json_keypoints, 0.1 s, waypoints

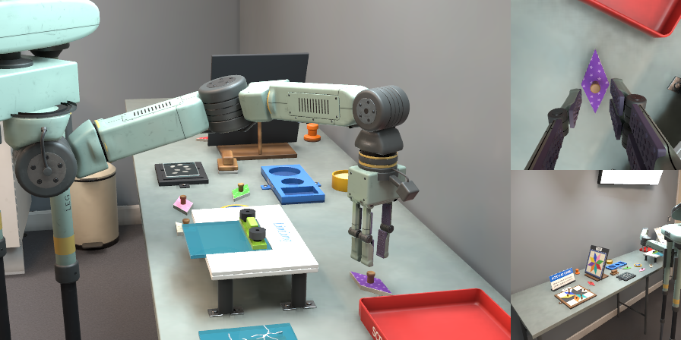R 812 194 70, 0 -1 -100, -37 -93 1, 34. Base. Camera 1318 -915 589, -53 79 -30, 83 56 1
{"arm": {"points": [811.9, 194.5, 190.0, 822.0, 218.7, 69.9, 801.9, 168.8, 70.2]}, "base": [0.0, 0.0, 0.000]}

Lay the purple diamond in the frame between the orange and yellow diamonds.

{"arm": {"points": [811.6, 196.1, 158.7, 821.6, 220.4, 38.5, 801.5, 170.5, 38.8]}, "base": [-0.1, 0.0, 0.000]}
